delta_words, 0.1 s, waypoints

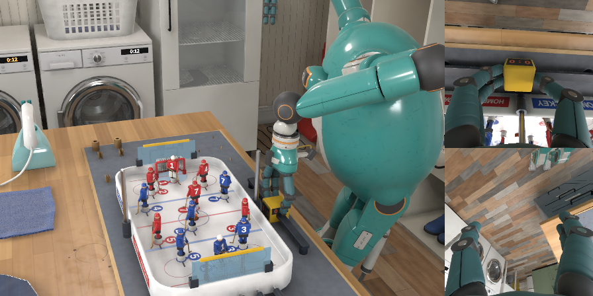R 170 405 1924, -1 100 0, -12 0 -99, 126, tips 0 -75 146, 12 74 147, -12 74 147. L 137 668 1117, -6 100 -2, 33 0 -94, 48, tips 0 33 145, 12 -32 146, -12 -32 147. Base. Camera 718, 0 43 90, 100 -1 0

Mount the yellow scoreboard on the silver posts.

R near 1 L up 1 cw 1 close 18t500483496i500512497m500513498 B500500500
